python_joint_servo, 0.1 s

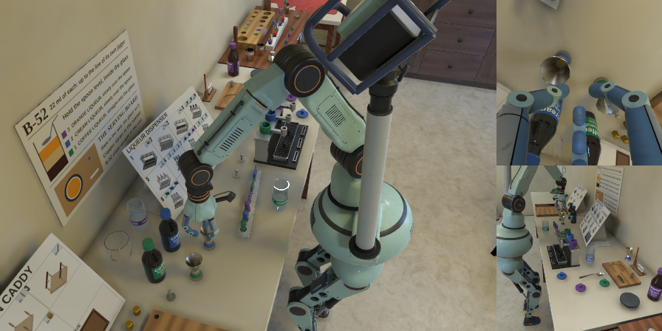R joints -38 23 105 -6 47 -52, 370 291 134, -1 -1 -100, -7 100 -1, 29, tips 0 -23 146, 19 11 146, -19 11 147. Torso joints 288. Base. Camera 42 982 1094, 20 -71 -68, -96 -27 0
arm.servo_j([-0.659, 0.402, 1.829, -0.105, 0.825, -0.911])
arm.gripper.move(0.029)
arm.move_thumb(0.000, -0.023, 0.146)
arm.move_index(0.019, 0.011, 0.146)
arm.move_middle(-0.019, 0.011, 0.147)
torso.move(0.288)
base.move(0.000, 0.000, 0.000)

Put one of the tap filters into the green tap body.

arm.servo_j([-0.738, 0.517, 1.643, -0.098, 0.898, -0.939])
arm.gripper.move(0.030)
arm.move_index(0.020, 0.012, 0.146)
arm.move_middle(-0.020, 0.012, 0.147)
